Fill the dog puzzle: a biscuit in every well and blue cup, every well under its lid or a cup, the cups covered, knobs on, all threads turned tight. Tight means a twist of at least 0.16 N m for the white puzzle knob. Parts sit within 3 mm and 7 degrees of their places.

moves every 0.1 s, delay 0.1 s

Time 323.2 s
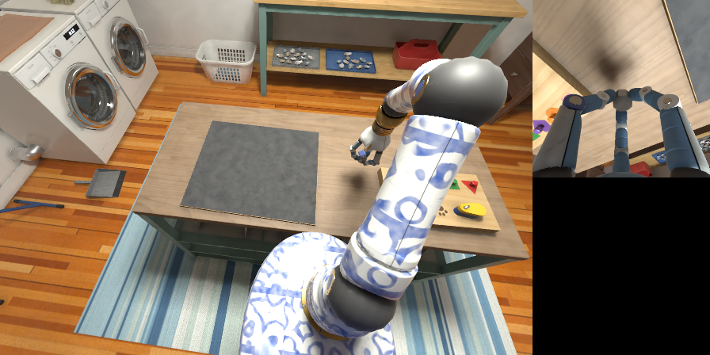C559 R591665369500600500464500593023t500483646i517510645m482511645e565551311

R549500474500470499500
R549500474499469499500
R548500475499469499500
R548500475500470499500
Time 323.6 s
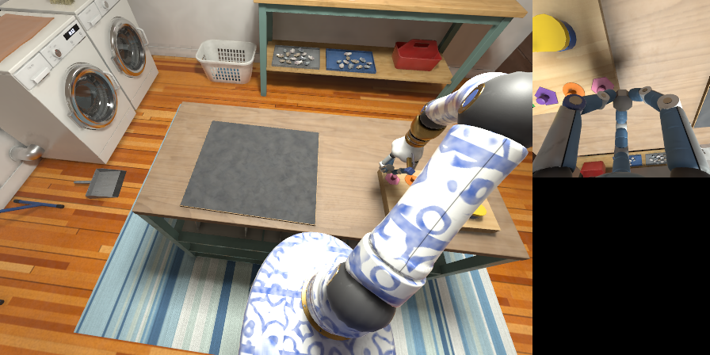C559 R612664358500600500426500568023t500483646i517510645m482511645e578551304

R548500474500470499500
R548500474500469500500
R548500475500469500500
R548501475500470499500
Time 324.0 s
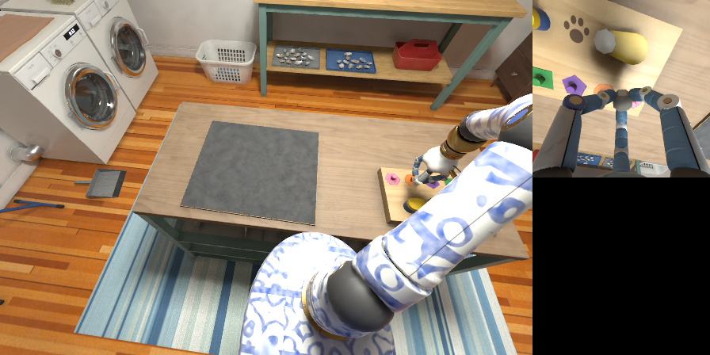C559 R636664345500600500402500522023t500483646i517510645m482511645e594556294

R548501474500470499500t500514494i481490490m519489490
R548501474500469499500
R547502474500469499500
R542503477500473499500
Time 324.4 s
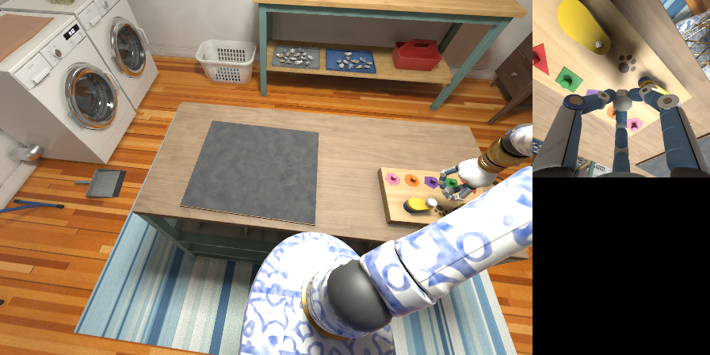C559 R656664334500600500403500476023t500483646i517510645m482511645e605564285

R533505482500479499500
R521505489500486499500
R509503495
R501501499
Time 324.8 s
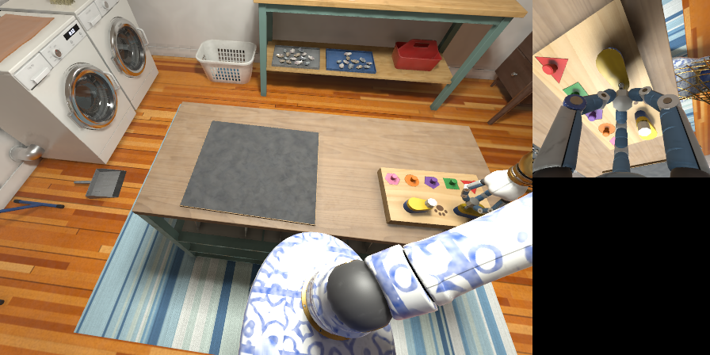C559 R669665327500600500413500450023t500483646i517510645m482511645e610569282

hold
hold
R501504501
R502508501
